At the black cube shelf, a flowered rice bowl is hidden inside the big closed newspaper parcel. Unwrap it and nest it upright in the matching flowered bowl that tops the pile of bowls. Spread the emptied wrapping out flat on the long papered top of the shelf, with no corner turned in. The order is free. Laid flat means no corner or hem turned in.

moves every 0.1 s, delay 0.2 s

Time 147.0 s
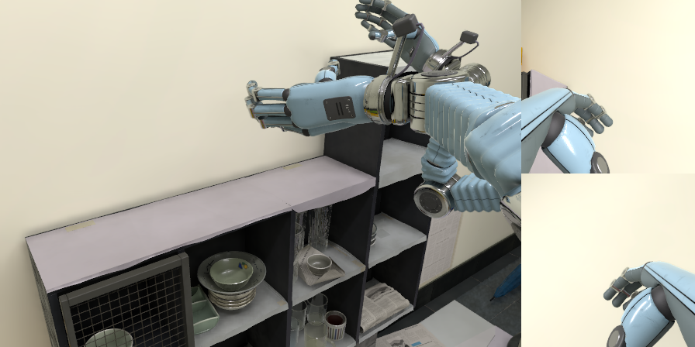C524 R558515502402483490498458591108t516523626i525655627m507655627r489656622l472656603e608613489 L513533429495486599595468500108t516477626i525345627m507345627r489344622l472344603e554531312

hold
R498509500503501498500 L498503498502501497500
R495523500507503495500 L495508496505501493500
R492535500510504492500 L493512493508502489500
R490542500512505489500e535532498 L492514492510503486500
R490545499513505489500e539531497 L491516492510503485500
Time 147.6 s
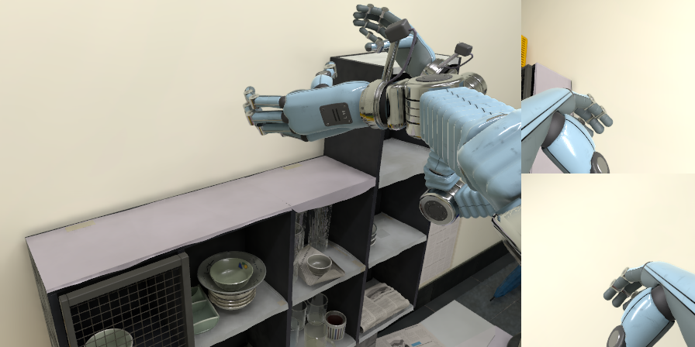C524 R557522502401489492498452588108t516523626i525655627m507655627r489656622l472656603e612618489 L511535428495481598592462497108t516477626i525345627m507345627r489344622l472344603e553533310

R490546499513505489500e539529493 L491517493510502485500
R490547500513505488500e538526491 L492517493510502485500
R491547499513505488500e537523489 L493517494510503485500
R493548497513506489500e537521488 L494518495510503485500
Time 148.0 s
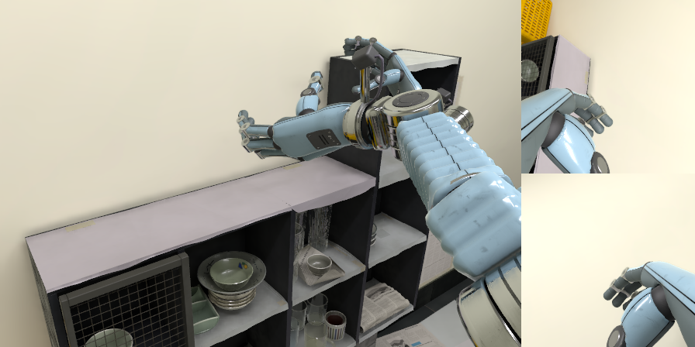C524 R552543502400507500495436577108t516523626i525655627m507655627r489656622l472656603e628632487 L507541424493467594581443486108t516477626i525345627m507345627r489344622l472344603e547545305

R497549496513506489500 L495519497510503485500
R501550495512505488500 L496520498510503485500
R505550493512505488500 L497520499510503485500
R508551491512505488500 L497520499510503484500
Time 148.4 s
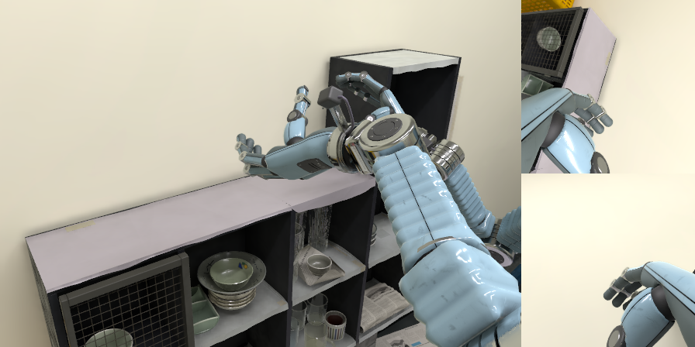C524 R550565501403523512489423563108t516523626i525655627m507655627r489656622l472656603e644642481 L504549422489455589565429472108t516477626i525345627m507345627r489344622l472344603e543558302

R509551491512505488500e540513475 L498520500510503484500
R511550491512504488500e540510474 L499521500509503485500
R514550491512505488500e539508470 L500522501509503485500
R518549490511505488500e538506467 L500523502509503484500
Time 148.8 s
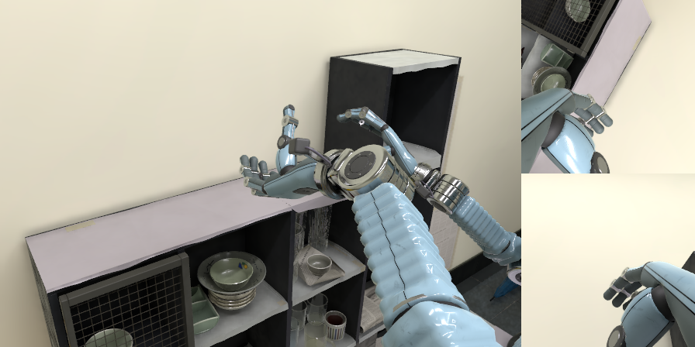C524 R554588498410537525479415549108t516523626i525655627m507655627r489656622l472656603e661649470 L503557422481445582545421458108t516477626i525345627m507345627r489344622l472344603e542569300

R521547490509505488500e537504464 L501522502510503485500
R524546491508505488500e536501461 L502522503509503485500
R527544493507505488500 L503523503509503484500
R529543496505506487500 L503523503509502484500
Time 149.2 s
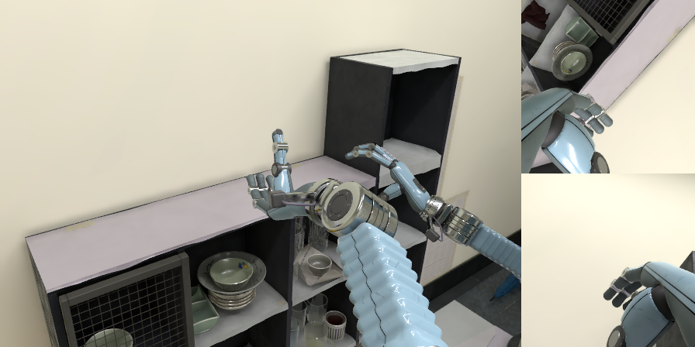C524 R563610494421547539467413537108t516523626i525655627m507655627r489656622l472656603e678652454 L502567422471440574524420444108t516477626i525345627m507345627r489344622l472344603e542581299

R531542500503506487500 L503524503508502484500
R531541504500506488500 L504524503508502484500e504522502
R531541508497506488500 L505524503509502484500
R531541511494506489500 L506524504509502484500
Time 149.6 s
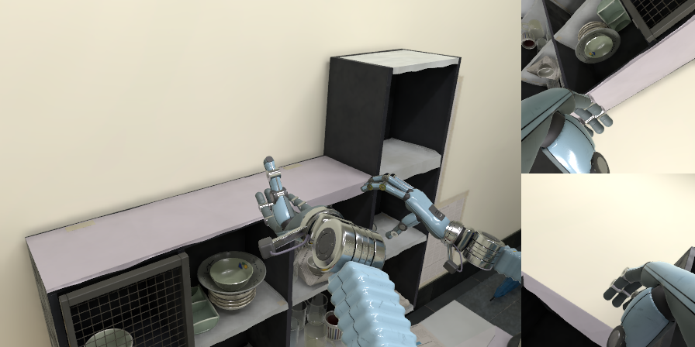C524 R576630493435558549454418535108t516523626i525655627m507655627r489656622l472656603e692650435 L503578423458439567502425433108t516477626i525345627m507345627r489344622l472344603e542593299

R529541514493507490500e522485496 L506524504508501484500
R527541516492507490500e519486504 L506524503508501484500
R527542517491507490500e517488509 L507524503508501483500
R527541518490507490500e515489511 L507524503508501483500
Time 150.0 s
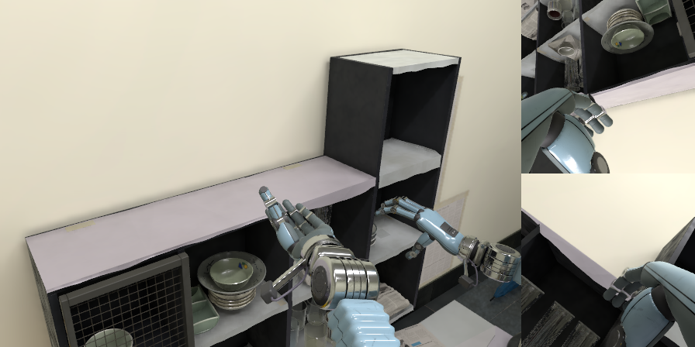C524 R590648498450572548445430546108t516523626i525655627m507655627r489656622l472656603e702644428 L505588424444442560484437424108t516477626i525345627m507345627r489344622l472344603e546605300

R528540518489507491500e513488512 L508523504508501484500
R531538518489508492500e512488511 L509523503508500484500
R533536519490510492500e511489511 L509524503508499483500
R535534519490510493500 L510523503508499483500
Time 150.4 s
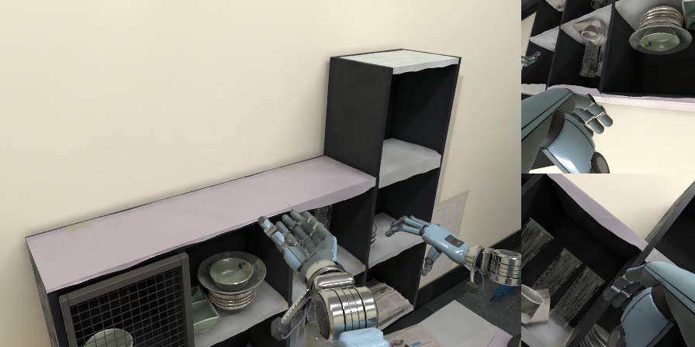C524 R603667506465584540442447562108t516523626i525655627m507655627r489656622l472656603e708639432 L508599426431451554468453417108t516477626i525345627m507345627r489344622l472344603e551617302

R536532520489511493500 L510522503508500484500
R537531520489511493500 L511522502508500484500
R538531520489511493500 L510522502508499483500
R534528517491510494500 L511520502508498484500
